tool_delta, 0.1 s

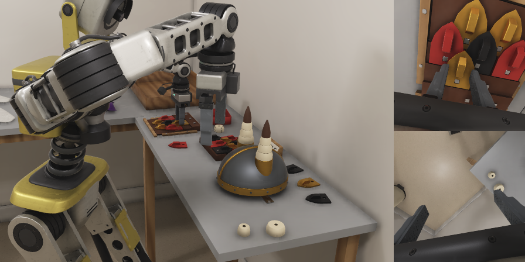R 40 317 822, 0 100 0, 26 0 97, 110. L -55 617 1680, -1 100 -1, -32 0 95, 36. Base. Camera 651, 1 37 93, 100 -2 0

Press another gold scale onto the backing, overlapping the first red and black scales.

R500500500 L500500500500501500500 B500500500
